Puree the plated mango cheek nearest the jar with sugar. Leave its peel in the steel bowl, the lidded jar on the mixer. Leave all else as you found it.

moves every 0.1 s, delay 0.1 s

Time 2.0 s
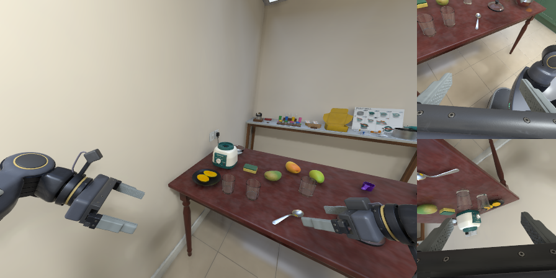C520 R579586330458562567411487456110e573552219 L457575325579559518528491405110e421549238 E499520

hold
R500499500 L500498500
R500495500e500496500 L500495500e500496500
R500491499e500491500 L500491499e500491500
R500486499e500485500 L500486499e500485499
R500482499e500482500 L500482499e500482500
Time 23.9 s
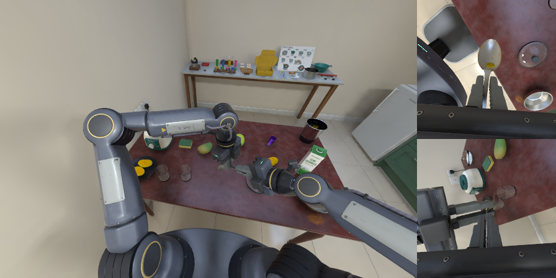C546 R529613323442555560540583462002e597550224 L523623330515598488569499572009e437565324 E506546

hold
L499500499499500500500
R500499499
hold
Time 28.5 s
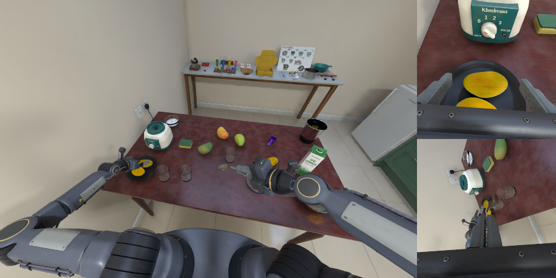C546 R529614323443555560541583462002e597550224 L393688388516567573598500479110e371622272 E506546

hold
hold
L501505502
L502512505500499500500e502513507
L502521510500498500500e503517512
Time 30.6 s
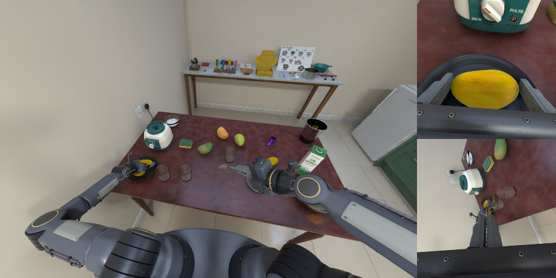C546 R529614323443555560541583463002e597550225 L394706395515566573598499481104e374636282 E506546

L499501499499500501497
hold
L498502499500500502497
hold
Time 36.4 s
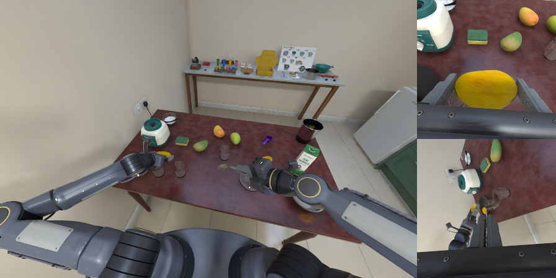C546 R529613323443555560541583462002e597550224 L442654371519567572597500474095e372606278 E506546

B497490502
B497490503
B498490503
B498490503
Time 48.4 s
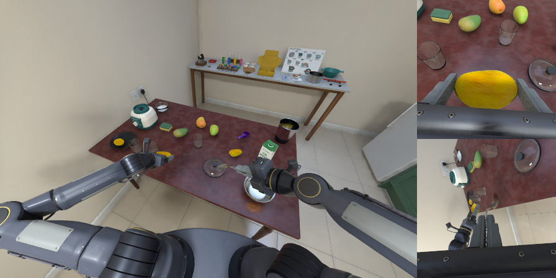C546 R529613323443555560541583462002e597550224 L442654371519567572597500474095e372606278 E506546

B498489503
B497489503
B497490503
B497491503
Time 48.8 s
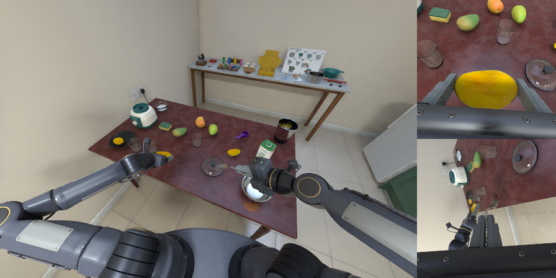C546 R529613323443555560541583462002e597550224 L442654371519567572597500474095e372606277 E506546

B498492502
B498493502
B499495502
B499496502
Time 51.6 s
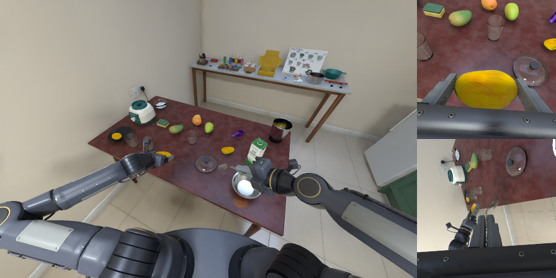C546 R529613323443555560541583462002e597550224 L442654371519567572597500474095e373606278 E506546

B496486504
B496486504
B496485504
B496485505
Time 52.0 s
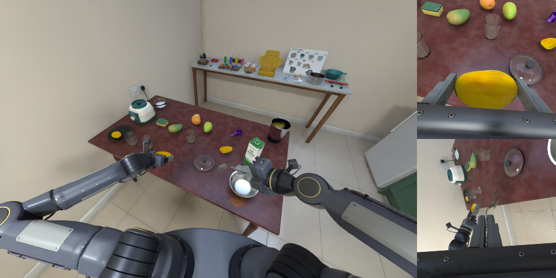C546 R529613323443555560541583462002e597550224 L442654371519567572597500474095e373606278 E506546

B496485505
B496485505
B496484504
B496483505
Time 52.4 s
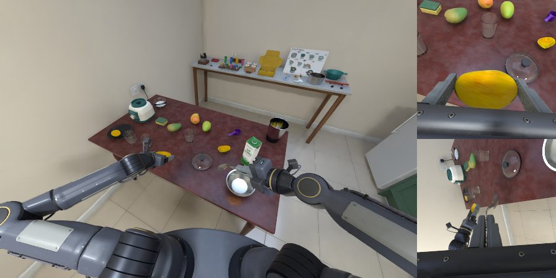C546 R529613323443555560541583462002e597550224 L442654371519567572597500474095e372606278 E506546

B496483505
B496483505
B495483505
B495483505
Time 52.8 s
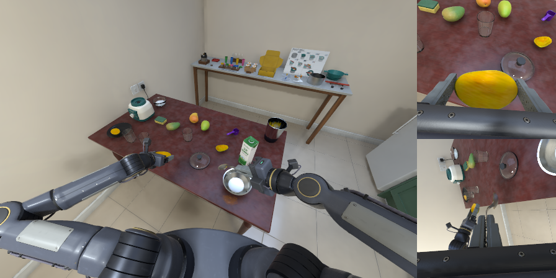C546 R529613323443555560541583462002e598550224 L442654371519567572597500474095e373606277 E506546

B495482506
B496482506
B496482505
B495482505
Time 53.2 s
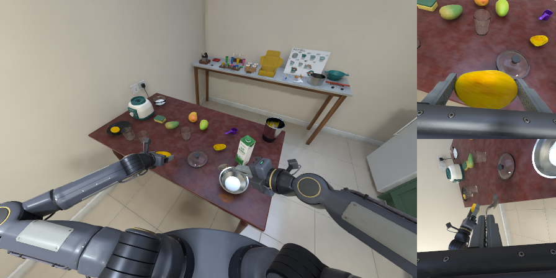C546 R529613323443555560541583463002e598550224 L442654371519567572597500474095e373606277 E506546

B495482505
B495482506
B496482506
B495481506
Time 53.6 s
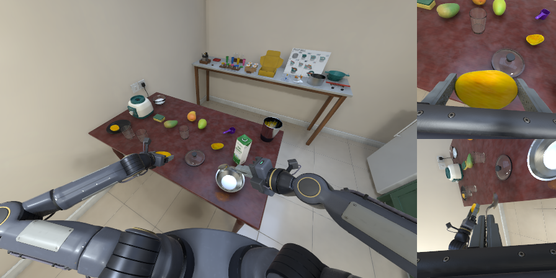C546 R529613323443555560541583463002e597550224 L442654371519567572597500474095e372606278 E506546

B495481505
B495482505
B496482505
B495482506
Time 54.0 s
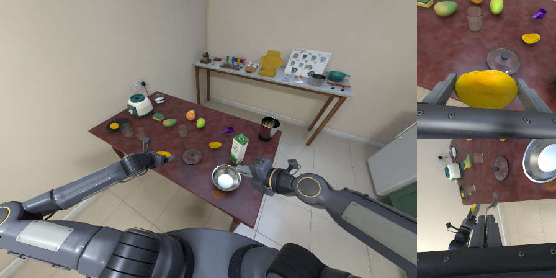C546 R529613323443555560541583463002e597550224 L442654371519567572597500474095e372606278 E506546

B495481506
B495482505
B496482505
B496482505
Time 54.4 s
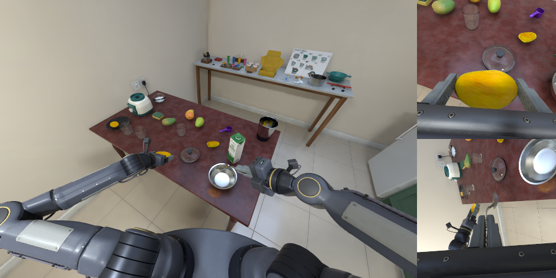C546 R529613323443555560541583463002e598550224 L442654371519567572597500474095e373606277 E506546

B496483505
B495483505
B495483506
B496483505
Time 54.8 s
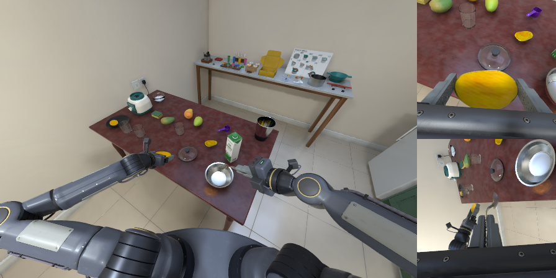C546 R529613323443555560541583462002e597550224 L442654371519567572597500474095e373606277 E506546

B496484505
B496484505
B496484505
B496484504
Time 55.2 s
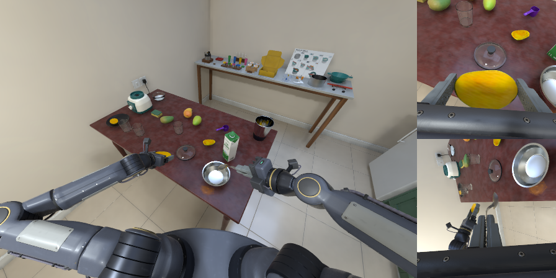C546 R529613323443555560541583462002e597550224 L442654371519567572597500474095e372606277 E506546

B496485504
B496485504
B496486504
B496486504
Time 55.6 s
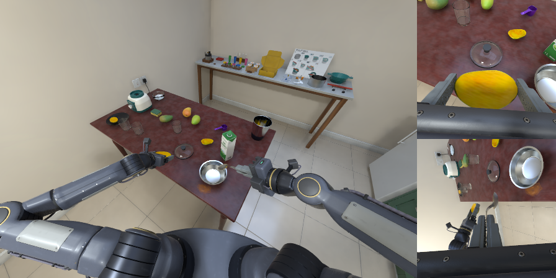C546 R529613323443555560541583462002e598550224 L442654371519567572597500474095e373606277 E506546

B497487504
B497487504
B497488504
B497488504
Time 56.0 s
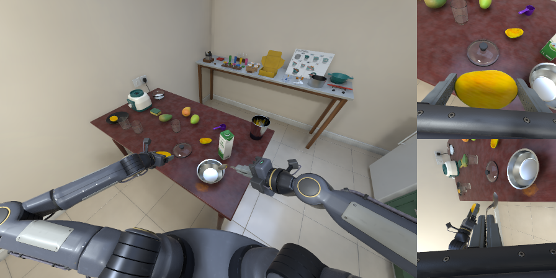C546 R529613323443555560541583462002e597550224 L442654371519567572597500474095e372606278 E506546

B497489504
B497489503
B497490503
B497490503
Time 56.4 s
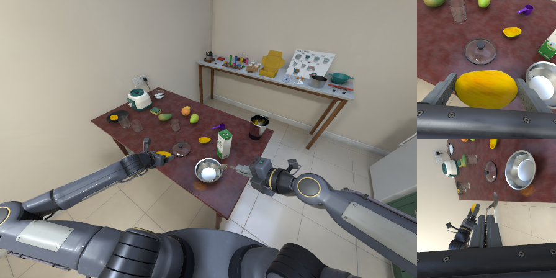C546 R529613323443555560541583462002e597550224 L442654371519567572597500474095e372606278 E506546

B498491503
B498491502
B498492502
B498493502
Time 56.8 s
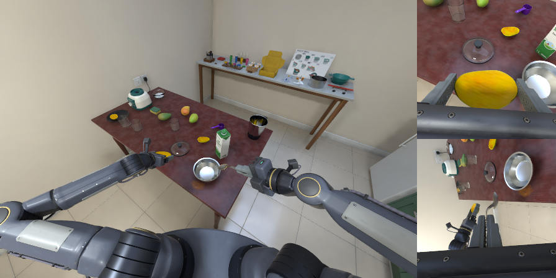C546 R529613323443555560541583463002e597550224 L442654371519567572597500474095e372606278 E506546

B498494502
B498494502
B499495502
B499495501
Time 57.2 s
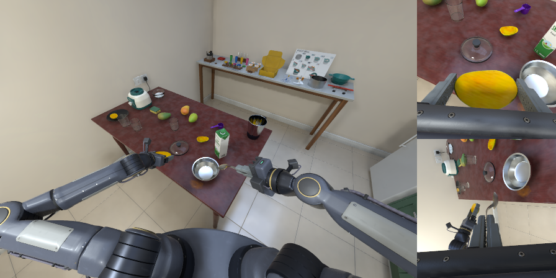C546 R529613323443555560541583462002e597550224 L442654371519567572597500474095e372606278 E506546

B499496501
B499496501
hold
B499498501
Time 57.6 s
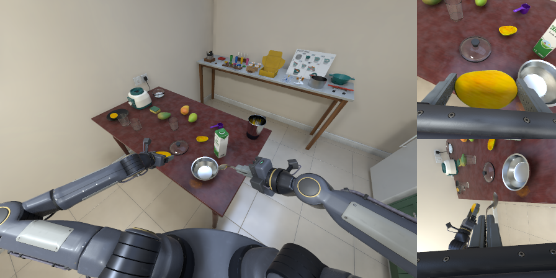C546 R529613323443555560541583463002e597550224 L442654371519567572597500474095e372606278 E506546

hold
hold
B500499500
B501498501
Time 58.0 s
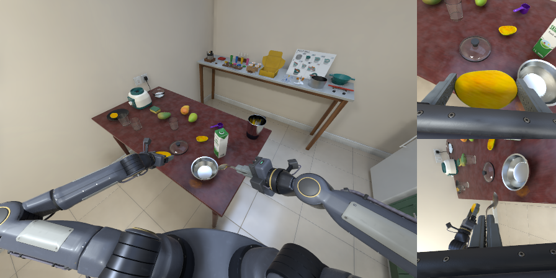C546 R529613323443555560541583463002e597550224 L442654371519567572597500474095e372606278 E506546

B501497502
B501495503
B501493504
B502492505
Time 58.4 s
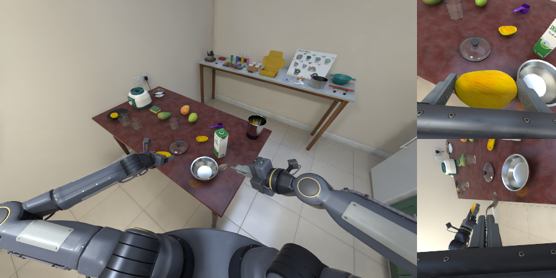C546 R529613323443555560541583462002e597550224 L442654371519567572597500474095e373606277 E506546

B503492506
B503491507
B503490507
B502489507
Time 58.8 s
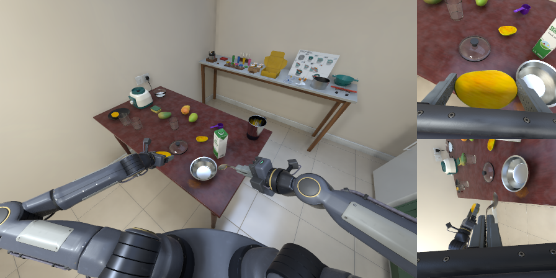C546 R529613323443555560541583462002e598550224 L442654371519567572597500474095e373606277 E506546

B502489507
B502489507
B503490506
B503491506
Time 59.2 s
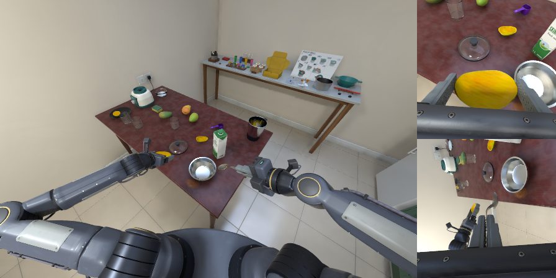C546 R529613323443555560541583463002e597550224 L442654371519567572597500474095e372606278 E506546

B502492506
B502492505
B501494504
B501495503
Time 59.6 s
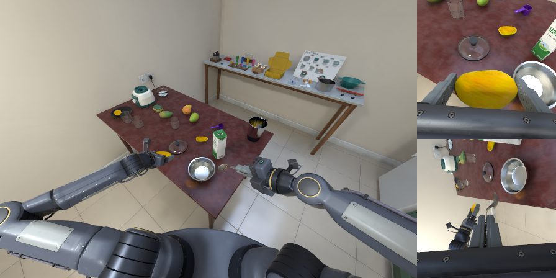C546 R529613323443555560541583463002e597550224 L442654371519567572597500474095e373606278 E506546

B501497502
hold
B500499501
B500498502
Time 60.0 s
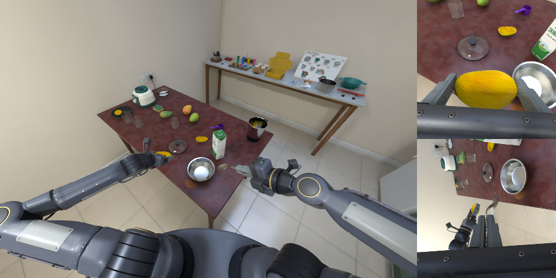C546 R529613323443555560541583462002e597550224 L442654371519567572597500474095e372606278 E506546

B501497502
B501495503
B501494504
B502492505
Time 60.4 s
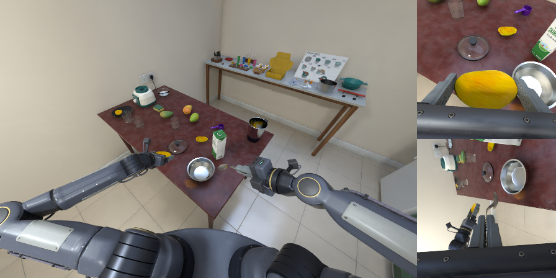C546 R529613323443555560541583462002e597550224 L442654371519567572597500474095e373606278 E506546

B502492506
B502490507
B502490507
B503490506
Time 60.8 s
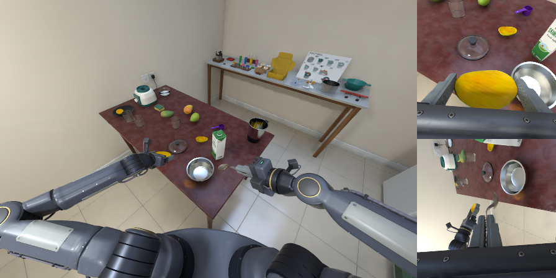C546 R529613323443555560541583462002e597550224 L442654371519567572597500474095e372606277 E506546

B503490507
B503489507
B502490507
B502490506
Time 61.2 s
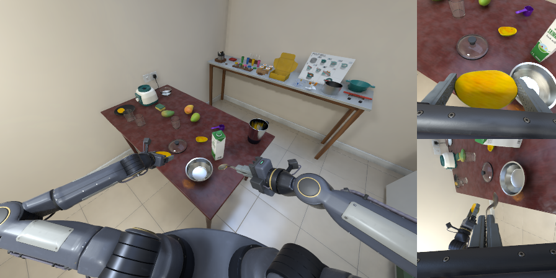C546 R529613323443555560541583462002e598550224 L442654371519567572597500474095e373606277 E506546

B502491506
B502492505
B502494504
B501496503
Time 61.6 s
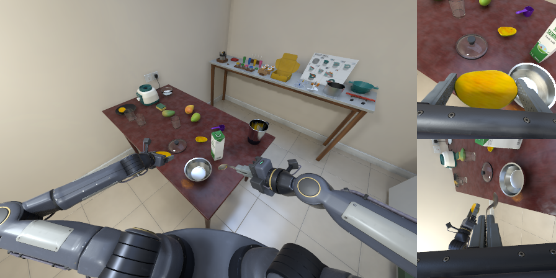C546 R529613323443555560541583462002e597550224 L442654371519567572597500474095e372606278 E506546

B501497502
hold
B500499501
B500498501
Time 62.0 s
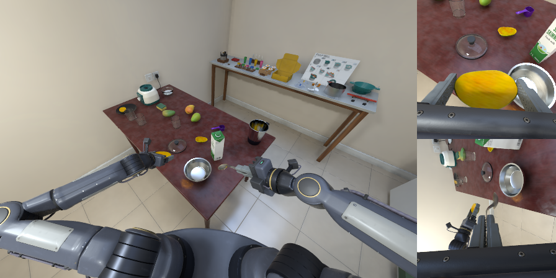C546 R529613323443555560541583462002e597550224 L442654371519567572597500474095e372606278 E506546

B501497502
B501495503
B502494505
B502492505
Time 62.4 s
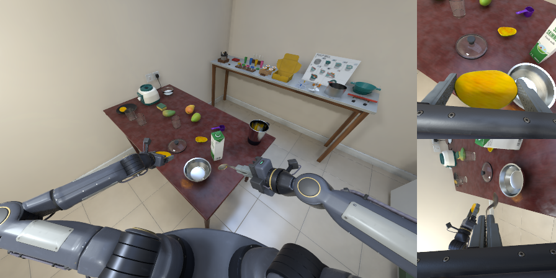C546 R529613323443555560541583462002e597550224 L442654371519567572597500474095e372606278 E506546

B502492506
B502490506
B502490507
B503489507
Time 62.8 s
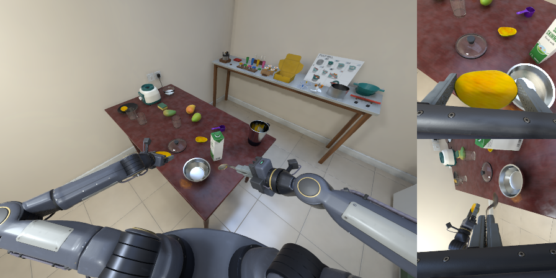C546 R529613323443555560541583463002e598550225 L442654371519567572597500474095e373606277 E506546

B503490507
B503489507
B502490507
B502491506
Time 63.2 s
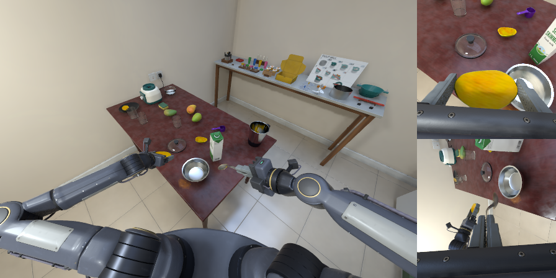C546 R529613323443555560541583462002e597550224 L442654371519567572597500474095e372606277 E506546

B502492506
B502492505
B502493504
B501495503
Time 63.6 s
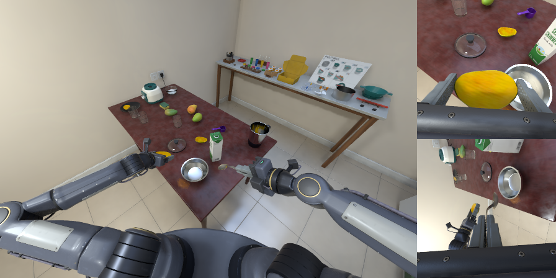C546 R529613323443555560541583462002e597550224 L442654371519567572597500474095e373606277 E506546

B501497502
hold
B500499501
B500498502
